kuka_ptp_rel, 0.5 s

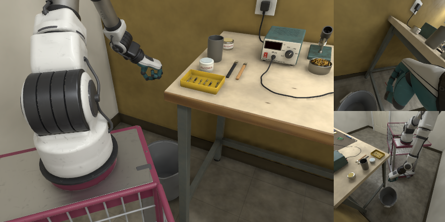R joints 10 50 -13 108 109 -27 -38, 786 -398 748, 4 -1 -100, -6 -100 1, 0, tips 18 39 106, 20 50 108, 7 45 65, -10 43 57. Camera -194 -189 1320, 78 -21 -60, -29 -96 -4

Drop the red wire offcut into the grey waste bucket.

PTP_REL {A1 2.34, A2 11.23, A3 0.47, A4 -0.63, A5 -48.04, A6 4.29, A7 33.41}
